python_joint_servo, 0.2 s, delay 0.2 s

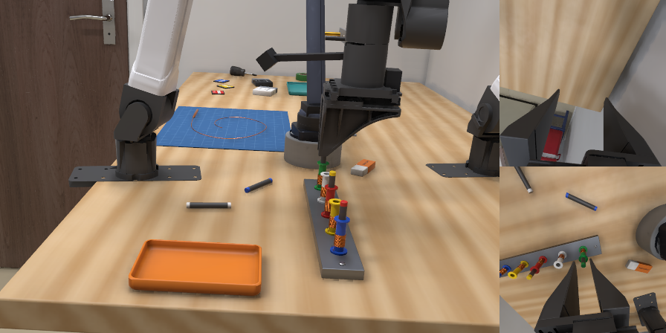R joints 69 13 99 67 89 -8, 166 -34 77, -1 0 -100, -97 23 1, 24. L joints 0 25 73 81 89 -4, 400 296 125, 1 -3 -100, 8 100 -2, 75. Camera 842 -249 281, -93 15 -32, 15 99 4
right.servo_j([1.206, 0.234, 1.737, 1.174, 1.562, -0.135])
right.gripper.move(0.024)
left.servo_j([0.008, 0.434, 1.278, 1.422, 1.545, -0.074])
left.gripper.move(0.075)

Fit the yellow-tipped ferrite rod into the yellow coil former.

right.servo_j([1.056, 0.275, 1.579, 1.270, 1.562, -0.244])
